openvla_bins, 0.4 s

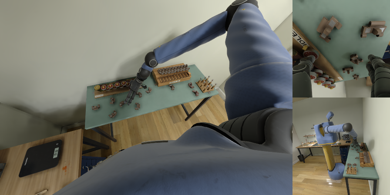R -141 -30 823, -49 52 70, -8 77 -63, 152, tips 0 -91 177, 15 90 178, -15 89 178. Base. Head -16 57. Camera 1532, 0 -54 -84

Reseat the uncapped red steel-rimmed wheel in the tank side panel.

128 129 130 127 128 128 255 128 128 128 128 128 128 128 128 128 128 128 128 128 128
